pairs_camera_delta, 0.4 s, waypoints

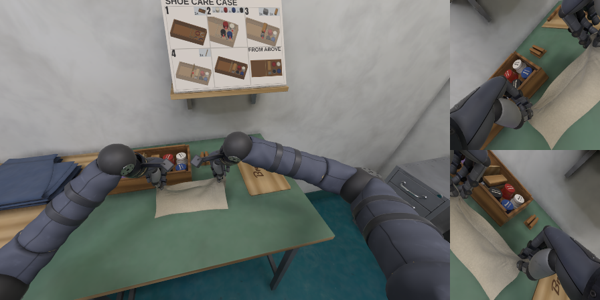R -27 94 604, 0 80 60, -42 -54 72, 0, tips 15 33 124, 20 47 125, 4 47 125, -13 47 122, -27 48 109. L -213 115 576, 0 80 60, -8 60 -79, 0, tips 16 -36 124, 21 -51 126, 5 -51 126, -12 -47 122, -28 -49 110. Base. Head -11 37. Camera 1323, 0 -80 -60

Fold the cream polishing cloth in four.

R: position x=-9 y=-60 z=+12 rotation rx=+1.9 ry=-0.4 rz=+0.3 thumb thumb_x=+2 thumb_y=+18 thumb_z=-6 index index_x=+0 index_y=-10 index_z=-4 middle middle_x=+1 middle_y=-4 middle_z=-2 ring ring_x=+0 ring_y=+0 ring_z=+0 little little_x=+0 little_y=+0 little_z=+0 | L: position x=-8 y=-60 z=+12 rotation rx=+2.3 ry=-0.3 rz=+0.4 thumb thumb_x=+1 thumb_y=-17 thumb_z=-6 index index_x=-1 index_y=+11 index_z=-4 middle middle_x=+0 middle_y=+6 middle_z=-3 ring ring_x=+0 ring_y=-1 ring_z=+0 little little_x=+0 little_y=+0 little_z=+0 | base forward=+0 left=+0 turn_left=+0.0
